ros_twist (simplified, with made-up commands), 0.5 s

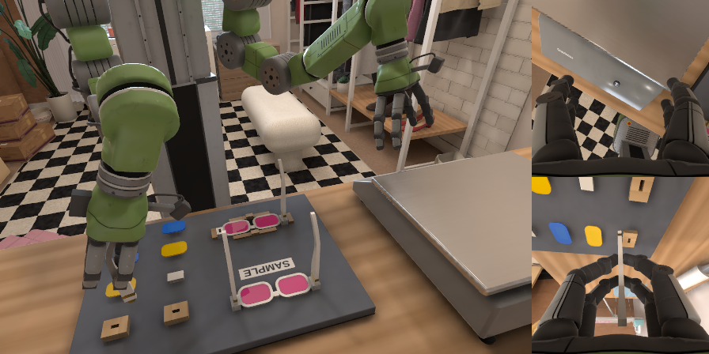R 573 -284 118, -5 -41 -91, 99 -12 -1, 0, tips 18 -7 145, 18 8 146, -18 4 145, -18 -5 145. L 550 334 169, 34 11 -93, 26 -97 -1, 126, tips 18 74 147, 18 -74 147, -18 -74 147, -18 74 147. Base. Camera 954 -217 469, -74 39 -55, 49 87 -4

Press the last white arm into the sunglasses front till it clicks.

right_twist: {linear: {x: -0.061, y: 0.149, z: 0.036}, angular: {x: 0.19, y: -0.09, z: 1.18}}
right_gripper: {position: 0.000}
right_thumb: {thumb_x: 0.000, thumb_y: 0.000, thumb_z: 0.000}
right_index: {index_x: 0.000, index_y: 0.000, index_z: 0.000}
right_middle: {middle_x: 0.000, middle_y: 0.000, middle_z: 0.000}
right_ring: {ring_x: 0.000, ring_y: 0.000, ring_z: 0.000}
left_twist: {linear: {x: -0.001, y: 0.001, z: 0.000}, angular: {x: 0.00, y: 0.00, z: 0.00}}
left_gripper: {position: 0.126}
left_thumb: {thumb_x: 0.000, thumb_y: 0.000, thumb_z: 0.000}
left_index: {index_x: 0.000, index_y: 0.000, index_z: 0.000}
left_middle: {middle_x: 0.000, middle_y: 0.000, middle_z: 0.000}
left_ring: {ring_x: 0.000, ring_y: 0.000, ring_z: 0.000}
cmd_vel: {linear: {x: 0.000, y: 0.000}, angular: {z: 0.000}}
